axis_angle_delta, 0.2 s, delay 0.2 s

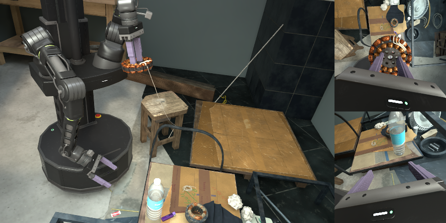R 445 -57 193, 53 59 -61, 74 -68 -2, 110. L 453 74 809, 19 10 -98, 47 -88 0, 42. Camera 1296 -472 1212, -63 56 -54, 62 78 9

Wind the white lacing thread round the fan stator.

right position: 0.1 0.8 -2.0; rotation: 0.31 -0.64 0.70 2.8
left position: -2.6 -6.4 2.8; rotation: 0.28 -0.96 -0.09 1.2; gripper: 5.6
